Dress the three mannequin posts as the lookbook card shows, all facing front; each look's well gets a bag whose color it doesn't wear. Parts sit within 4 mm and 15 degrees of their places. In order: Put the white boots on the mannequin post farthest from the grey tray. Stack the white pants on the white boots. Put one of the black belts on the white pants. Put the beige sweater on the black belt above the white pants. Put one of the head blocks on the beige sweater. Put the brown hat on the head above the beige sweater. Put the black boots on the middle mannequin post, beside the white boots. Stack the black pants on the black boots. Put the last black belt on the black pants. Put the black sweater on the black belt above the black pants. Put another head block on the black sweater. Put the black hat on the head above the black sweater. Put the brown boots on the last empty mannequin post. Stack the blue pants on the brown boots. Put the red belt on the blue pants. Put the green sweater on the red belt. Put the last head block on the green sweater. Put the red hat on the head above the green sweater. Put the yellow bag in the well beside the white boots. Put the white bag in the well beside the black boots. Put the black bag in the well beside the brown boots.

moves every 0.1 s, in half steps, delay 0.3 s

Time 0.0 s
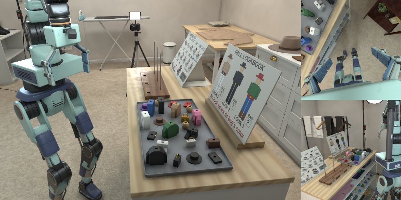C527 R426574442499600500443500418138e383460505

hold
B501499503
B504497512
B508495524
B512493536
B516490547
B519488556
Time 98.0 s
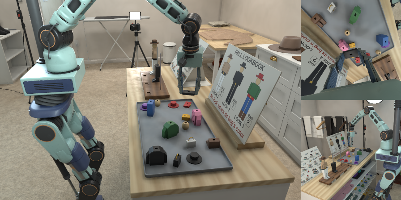C527 R537600483502599516401499516052e460484483

R471454615503446501500
R470456613500446500500
R470454613500446500500
R470456613501448502500
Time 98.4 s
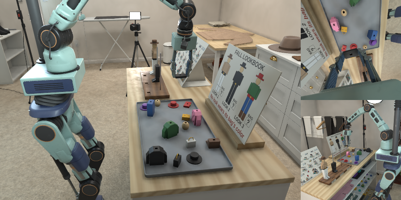C527 R531589508495599516403499476052e456479490

R473456615503448501500
R473454615502446499500
R471458615500446500500e508508537
R470464618500446500500
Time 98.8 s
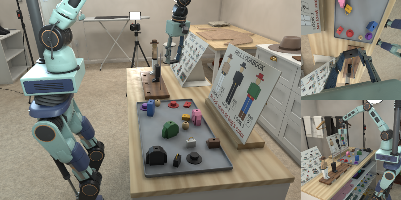C527 R525581529490599513417499444052e455477497

R470478620501444502500
R469490622503444501500
R469496622502444499500
R472498617502444499500
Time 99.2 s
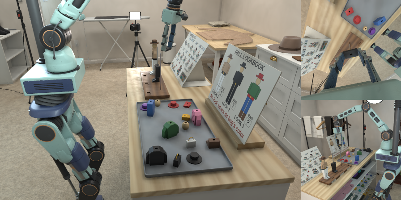C527 R519572554485599508446499416052e456479506

R474508606500450500500
R478522592502458499500
R484528560502474499500
R493526530502486499500
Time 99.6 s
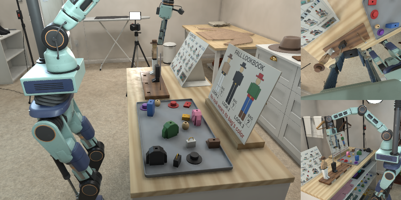C527 R512570583482598501492499400052e462489525

R499516511502494499500
hold
hold
hold
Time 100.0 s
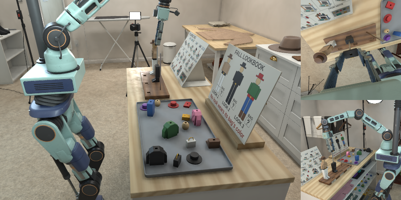C527 R509575594482598498509499400052e463494531

R502506499
R502512499501500497500
R502514499
R502512499
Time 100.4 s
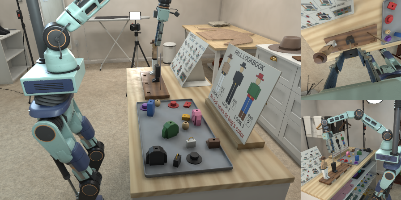C527 R509576595482598498510500401052e464494531

R500522500
R500536500
R500554500
R500570500e518524498
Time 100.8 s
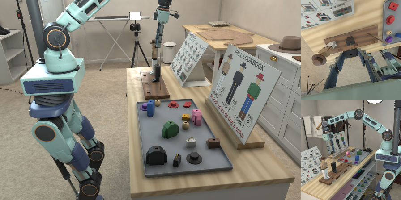C527 R510579595483599498510500401052e464494531

R500582500
R500584500
R500568500
R500550500
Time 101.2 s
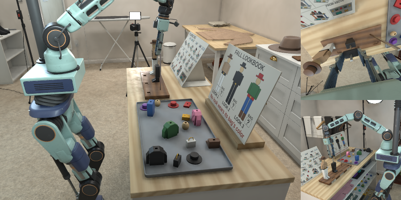C527 R510592595483599498510500401052e466497531

R500532500
R500520500500502500513
hold
R500502500
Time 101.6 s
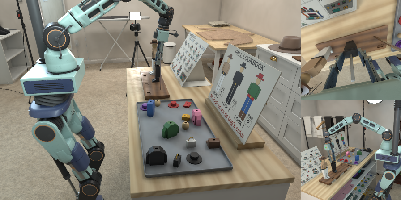C527 R509606595483599498510500401052e470504533

hold
hold
hold
R500484500
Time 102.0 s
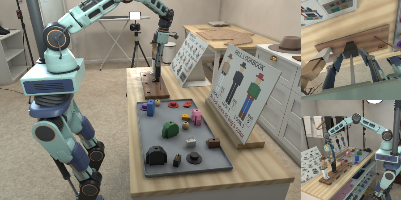C527 R509608595483599499509500400065e470504533

R500464500
R501438497
R501418496500500500481
R499400490
R498394482
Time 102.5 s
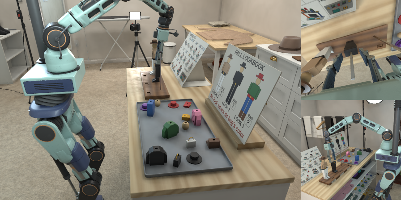C527 R510602594483599498510500400065e469502532

R499410473
R498432463500500500500e485464467
R498460437e483460449
R497478410499500498500e477452436
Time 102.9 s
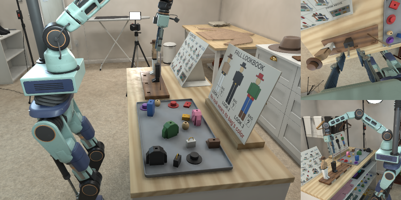C527 R510581591484599499509500400046e464493529

R495492392499500498500
R495498384499500498500
R495502377499500498500
R497504377499500498500
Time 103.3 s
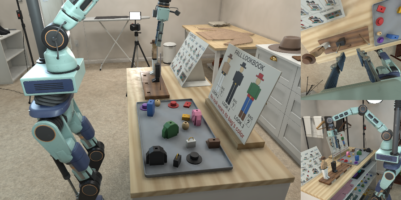C527 R509573576485599499509500400046e460484518

R495514377499502498500
R495524379499502498500
R496530381499500496500
R496534381e477488455
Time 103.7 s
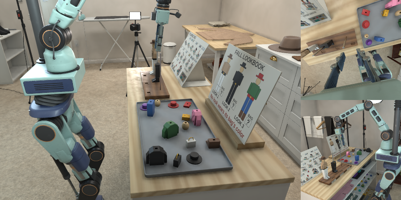C527 R508574549487599500509501400046e450474504

R496536381499500498500
R497536383499500498500
R496534381499502496500
R494534382
